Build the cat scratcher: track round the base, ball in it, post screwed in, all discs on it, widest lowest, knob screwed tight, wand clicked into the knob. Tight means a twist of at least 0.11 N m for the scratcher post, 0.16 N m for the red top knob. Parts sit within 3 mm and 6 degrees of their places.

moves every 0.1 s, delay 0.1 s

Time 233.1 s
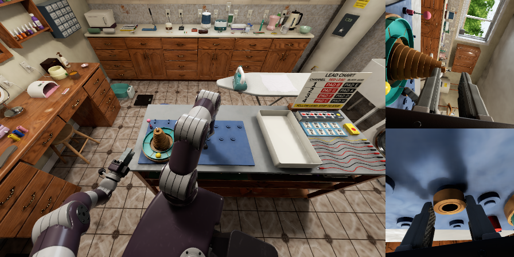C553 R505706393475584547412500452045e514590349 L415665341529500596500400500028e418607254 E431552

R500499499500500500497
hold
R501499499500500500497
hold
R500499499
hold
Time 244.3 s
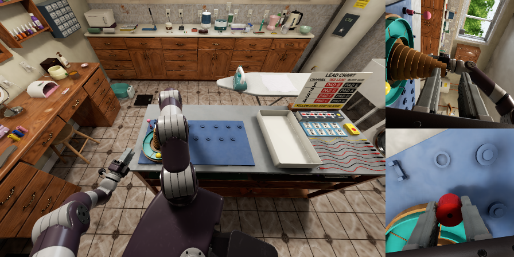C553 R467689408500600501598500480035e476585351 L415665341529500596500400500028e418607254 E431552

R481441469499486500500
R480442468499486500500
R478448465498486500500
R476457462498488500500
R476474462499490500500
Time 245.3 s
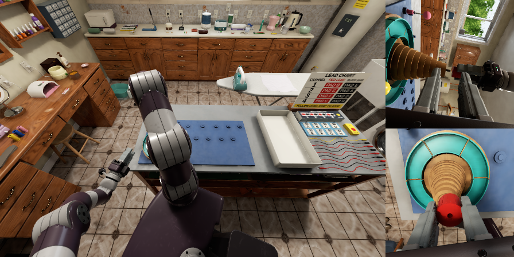C553 R446657377500600501599500513035e470558326 L415665341529500596500400500028e418607254 E431552

hold
hold
R499499498
R498501498
R498502499
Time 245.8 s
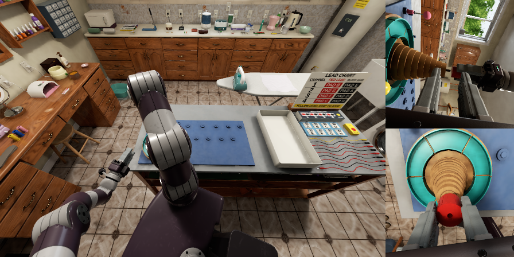C553 R445657377500600500599500514035e469558326 L415665341529500596500400500028e418607254 E431552

R500502499
R501501499
R501502498
hold
R500501499
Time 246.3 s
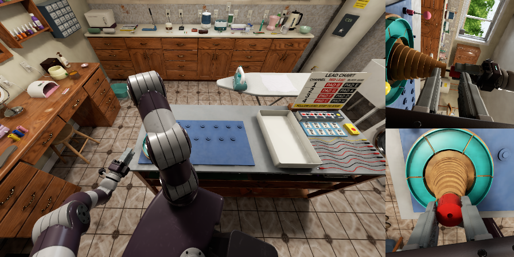C553 R445659377500600500599500514035e469559327 L415665341529500596500400500028e418607254 E431552

hold
hold
R501499498
hold
R501499498500500500496
R501501499
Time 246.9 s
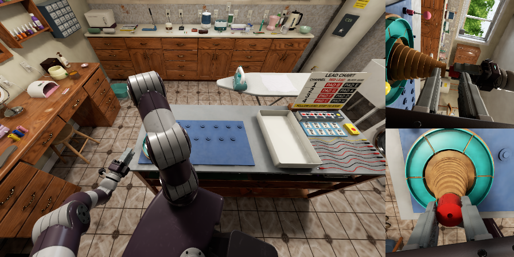C553 R445660377500600500599500514035e469559327 L415665341529500596500400500028e418607254 E431552

R501504499
R500503499500500500505
R500500498500502500500
R500501498500508500500
R500502499500517500500
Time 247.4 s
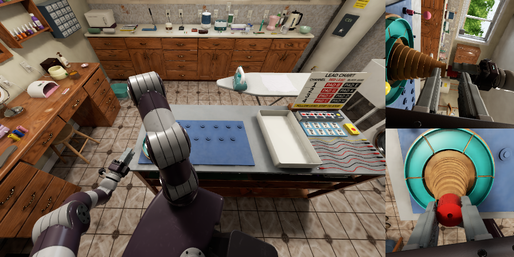C553 R445661377500600500600500509035e468560328 L415665341529500596500400500028e418607254 E431552

R501502499500532500500
R500502498500546500500
R500502498501552500500
R500502499501552500500
R500502499500552500500
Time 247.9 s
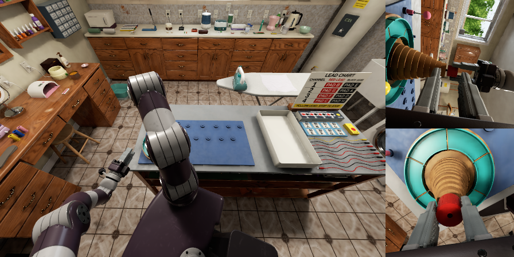C553 R445661377500600500582500443035e468559328 L415665341529500596500400500028e418607254 E431552

R500502499500553501500
R500502499500553501500
R499502499500553500500
R499502499500553500500
R499502499501553500500
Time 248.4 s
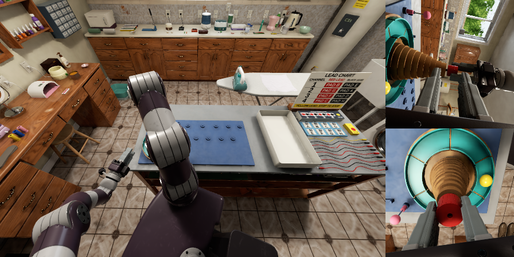C553 R445661377500600500498500400035e468559328 L415665341529500596500400500028e418607255 E431552

R499502500501553500500
R499502500500553500500
R499502500500553501500
R499502500501553500500
R500502500501553500500
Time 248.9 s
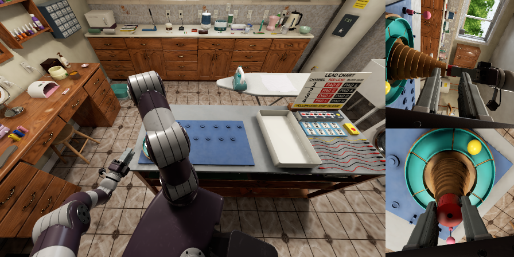C553 R445661377500600500416500446035e468559329 L415665341529500596500400500028e418607255 E431552

R500502501501552500500
R500502501501552500500
R500502501501553500500
R500502501501553500500
R500502500501553500500
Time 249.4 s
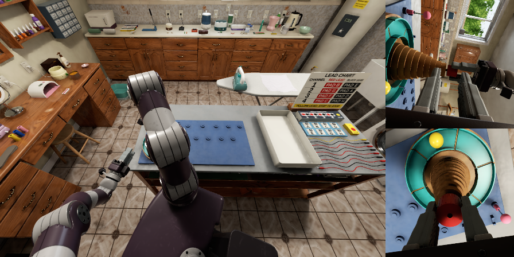C553 R445661377500600500408500539035e468559329 L415665341529500596500400500028e418607255 E431552

R501502500501553500500
R501502500501553500500
R501502500501553500500
R501502500501552500500
R501502500501553500500
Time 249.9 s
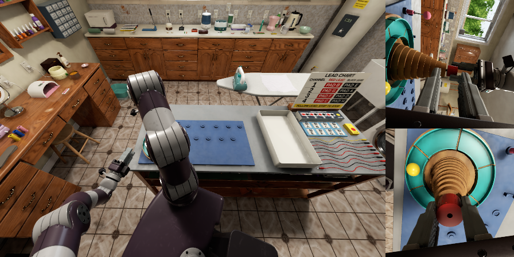C553 R445661377500600500481500598035e468559329 L415665341529500596500400500028e418607255 E431552

R501502500501553500500
R501502499501553500500
R501502499501549500500
R501502499500531500500
R501502499500512500500
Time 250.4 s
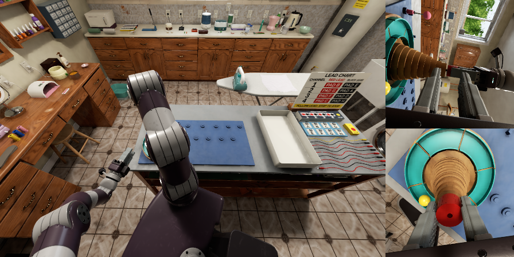C553 R445661377500600500567500575035e468559329 L415665341529500596500400500028e418607255 E431552

hold
hold
R501501498500500500510
R501500498500496500507
R501499498500478500500
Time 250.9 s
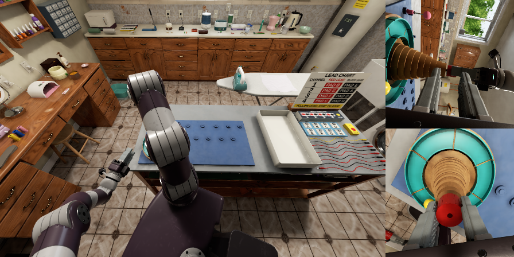C553 R445662377500600500570501572045e468559329 L415665341529500596500400500028e418607254 E431552

R501497498501458500500
R501498498501449500500
R500499498500448500500
R500499499500447500500
R501499499500447500500
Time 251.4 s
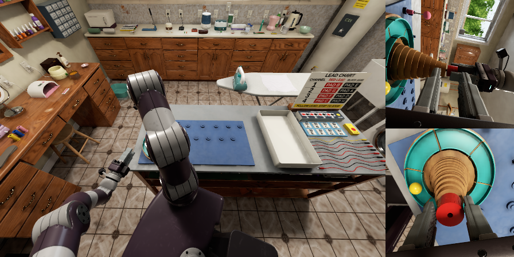C553 R445661377500600500496500600042e468559328 L415665341529500596500400500028e418607254 E431552

R501499499500447500500
R501498499500447500500
R500498498500447500500
R500499498500447500500
R501499499500447500500
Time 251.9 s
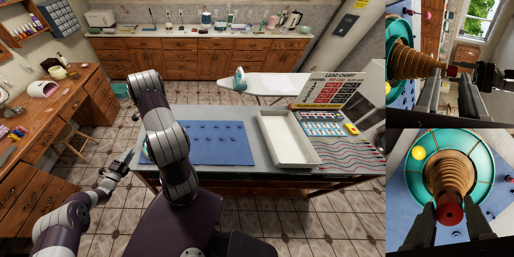C553 R445661376500600500414500551042e468558328 L415665341529500596500400500028e418607254 E431552

R501499499500447500500
R501499498500447500500
R501499498500447500500
R501499499500447499500
R500499499500447499500
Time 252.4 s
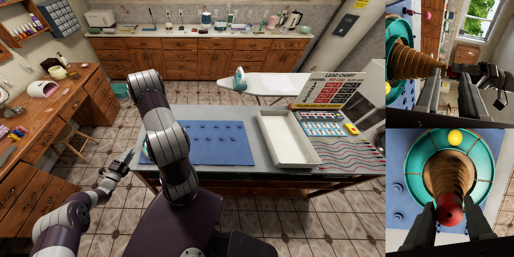C553 R445661376500600500411500455042e468558328 L415665341529500596500400500028e418607254 E431552

R500499499500447500500
R501499498500447500500
R501499498500448500500
R500499499500448500500
R501499499500447500500
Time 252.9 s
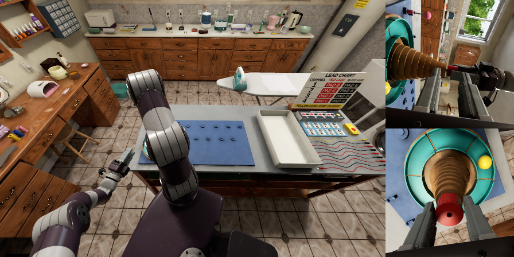C553 R445661376500600500488500401042e468558328 L415665341529500596500400500028e418607254 E431552

R501499499500447500500
R501499498500447500500
R500499498500447500500
R500499499500447500500
R501499499500447500500
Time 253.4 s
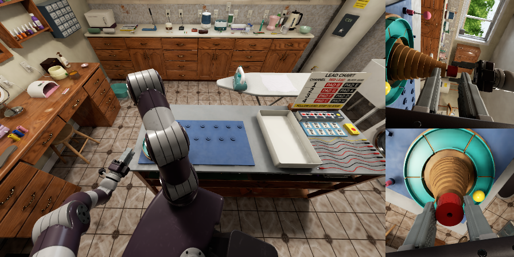C553 R445661377500600500577500436042e468558329 L415665341529500596500400500028e418607254 E431552

R501499498500447500500
R501498498500451501500
R501498499500469501500
hold
hold
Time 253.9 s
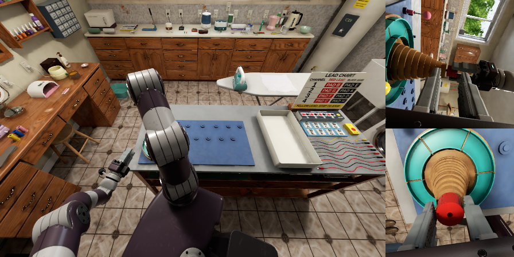C553 R445661377500600500600500508042e468558329 L415665341529500596500400500028e418607254 E431552

R500499498501500500496
hold
R500499499500500500496
hold
R500499499500500500496
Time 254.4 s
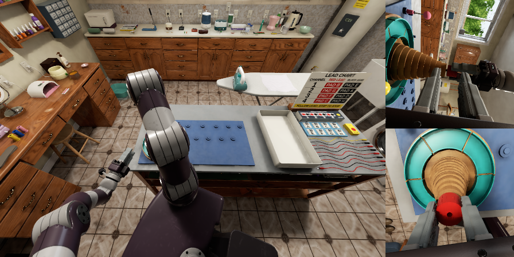C553 R445661377500600500600500509036e468558329 L415665341529500596500400500028e418607254 E431552

hold
R500499499500502500496
R500500499500508500500
R500502499500518500500
R500502499500534500505
R500502499500548500500
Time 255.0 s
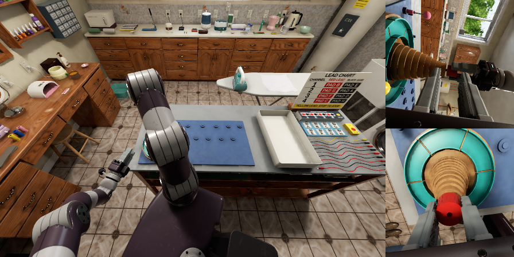C553 R445661377500600500598500481035e468558329 L415665341529500596500400500028e418607255 E431552

R501502499500555500500
R501502499500556500500
R501502499500556500500
R501502499500557500500
R501502499500557500500
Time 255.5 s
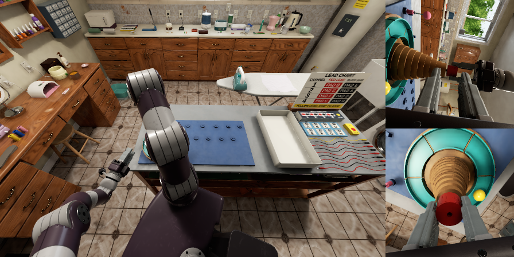C553 R445661377500600500544500410035e468558329 L415665341529500596500400500028e418607255 E431552

R501502499500556500500
R501502498500556500500
R501502498500557500500
R501502498500557500500
R501502498500556500500
